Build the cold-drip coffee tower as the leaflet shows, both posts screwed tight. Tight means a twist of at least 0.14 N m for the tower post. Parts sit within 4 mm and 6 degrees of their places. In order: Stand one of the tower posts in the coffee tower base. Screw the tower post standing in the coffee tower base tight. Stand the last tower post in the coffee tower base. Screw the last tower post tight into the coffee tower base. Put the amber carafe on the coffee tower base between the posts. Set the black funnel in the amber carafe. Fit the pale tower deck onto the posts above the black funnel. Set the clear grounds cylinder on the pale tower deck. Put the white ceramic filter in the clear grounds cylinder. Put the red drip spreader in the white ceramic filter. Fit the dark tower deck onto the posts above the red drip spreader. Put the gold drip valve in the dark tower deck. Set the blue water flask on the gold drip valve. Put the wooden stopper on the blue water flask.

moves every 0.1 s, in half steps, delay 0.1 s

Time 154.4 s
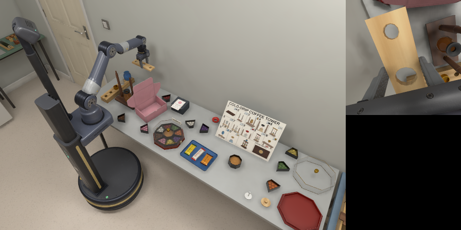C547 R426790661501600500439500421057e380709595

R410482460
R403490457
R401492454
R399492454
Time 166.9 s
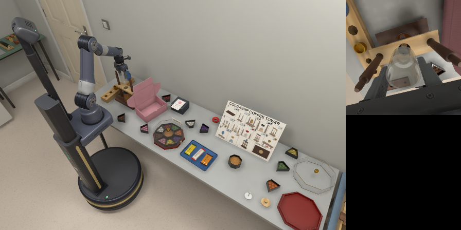C547 R384801639500600500579500439053e358688579

R501516496
hold
hold
hold
R498518500
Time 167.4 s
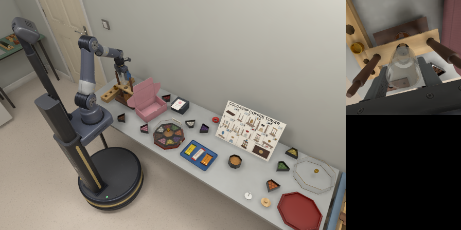C547 R384804638500600500579500439053e358689580

R498534502
R498536502
R500526500
R500522498
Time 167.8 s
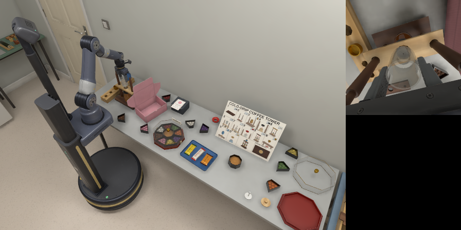C547 R384810639500600500579500439053e360691583

R501520496
R501524496
R500526498
R500524500
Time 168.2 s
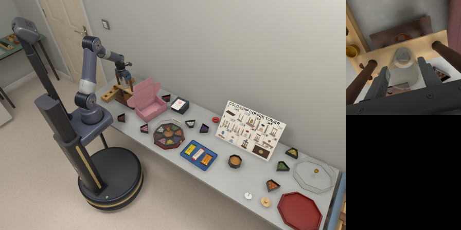C547 R384816639500600500579500439053e361693586

R498518498
R500508498
hold
hold
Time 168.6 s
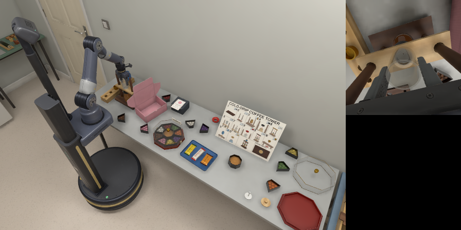C547 R384818639500600500579500439053e362695588

R500504498500500500517
hold
hold
hold
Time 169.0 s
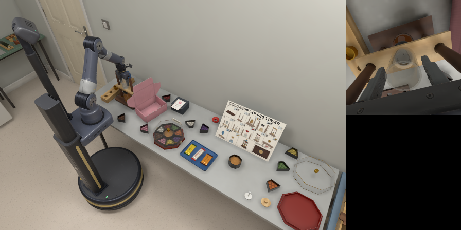C547 R384819639500600500579500439070e362695589

R498484498
R500460498
R500434498
R500412498
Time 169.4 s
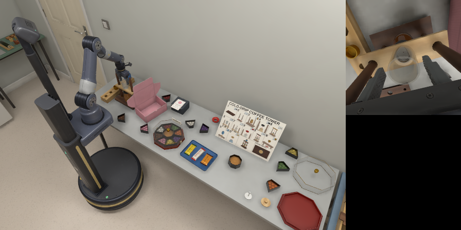C547 R384814639500600500579500439070e361693587

R501402496
R501400496
R506406491
R514418482
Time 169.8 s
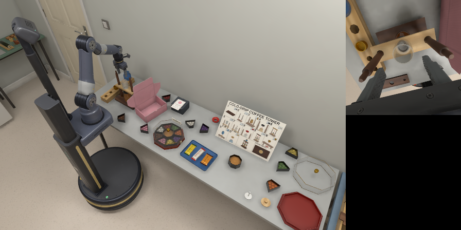C547 R384793638500600500579500439070e357686576

R525442466
R538462452
R549484438
R559500426
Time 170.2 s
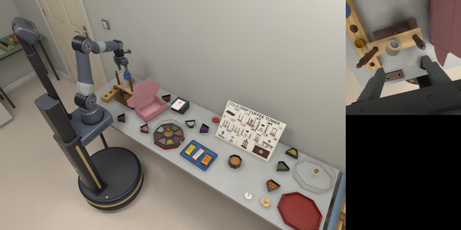C547 R390781631500600500579500439070e355682566

R562508420
R565510417
R565512417498498500500
R565512417
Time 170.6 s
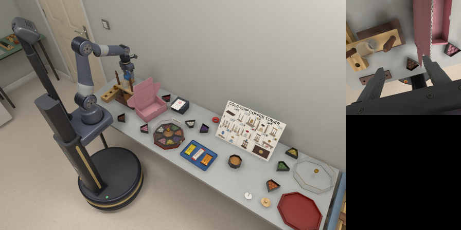C547 R404783613500600500580500439070e357680559

R565512419
R563512417
R563512419
R564510421
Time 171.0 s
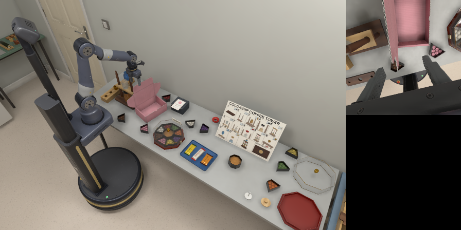C547 R418786596500600500580500440070e361680554

R565512419
R565512419500498500500
R565512419
R565510419
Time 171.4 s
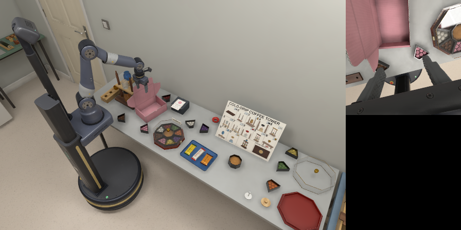C547 R432788579499600501581501441070e367681551

R564510421
R565512419
R565512419
R562512420
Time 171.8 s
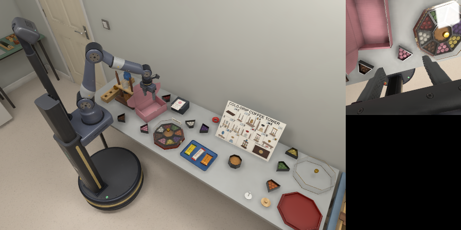C547 R446791561499600501581501441070e377684547

R557510428
R551508437
R538506452
R525504466498498500500
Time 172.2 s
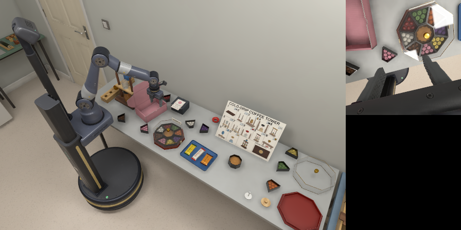C547 R458793546499600501581501441070e386689542

R514502480
hold
hold
hold
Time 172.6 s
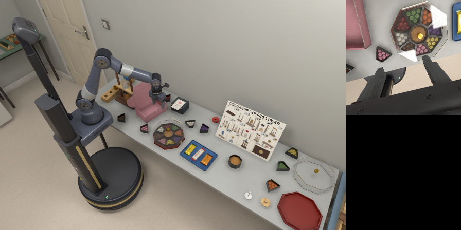C547 R461794543499600500581501442070e389690540

hold
hold
R498500502
R496500501
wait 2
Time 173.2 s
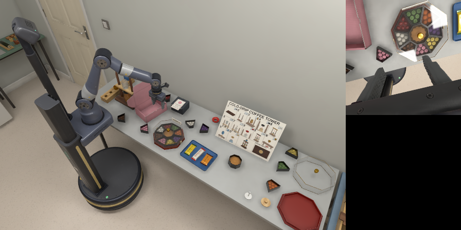C547 R461794543499600500581500442070e389690540

hold
B500499500
B499495500
R500498500 B499489500
B498483500
